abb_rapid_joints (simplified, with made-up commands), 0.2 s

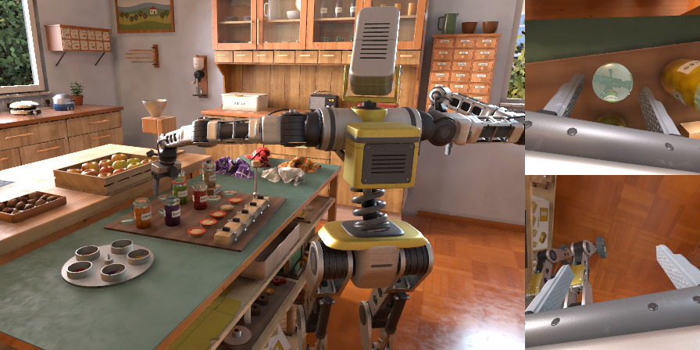R joints 9 87 11 128 -81 107 -140, 295 -360 228, 0 0 -100, 0 -100 0, 110. L joints 78 63 -98 37 98 -63 19, 469 654 48, 15 15 -98, 70 -71 0, 73. Torso joints 406. Base. Camera -1090 438 555, 95 -11 -28, -11 -99 1
T_ROB_R: MoveAbsJ [8.6,86.5,10.6,128.3,-80.6,107.2,-140.3], v10, fine, tool0;
T_ROB_R: g_MoveTo 110.0;
T_ROB_L: MoveAbsJ [78.1,62.7,-98.3,36.5,98.0,-63.1,18.6], v10, fine, tool0;
T_ROB_L: g_MoveTo 73.2;
Set_torso [405.7];
Set_base [0.0,0.0,0.0];

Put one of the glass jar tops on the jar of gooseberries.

T_ROB_R: MoveAbsJ [8.6,86.2,10.8,128.3,-80.7,107.5,-140.3], v10, fine, tool0;
T_ROB_L: MoveAbsJ [74.8,60.3,-97.0,32.4,99.9,-61.4,16.7], v150, fine, tool0;
Set_base [-0.1,0.0,0.0];
